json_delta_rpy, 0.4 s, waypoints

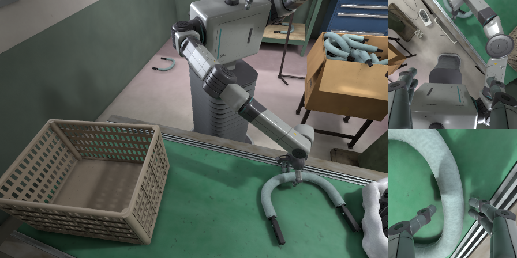R 693 -66 26, 15 -5 -99, -93 32 -15, 60, tips 0 -39 145, 12 38 146, -12 38 146. L 336 -52 640, 0 0 -100, 0 -100 0, 126, tips 0 75 145, 12 -74 147, -12 -74 147. Camera 970 -617 891, -63 26 -73, 44 90 -6

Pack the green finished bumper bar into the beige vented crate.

{"right": {"position": {"x": -0.8, "y": -0.1, "z": -0.8}, "grip": 0.39, "thumb": {"thumb_x": 0.0, "thumb_y": 5.0, "thumb_z": 0.0}, "index": {"index_x": 0.0, "index_y": -5.0, "index_z": 0.0}, "middle": {"middle_x": 0.0, "middle_y": -5.0, "middle_z": 0.0}}, "left": {"position": {"x": 0.3, "y": 0.0, "z": -0.1}}}
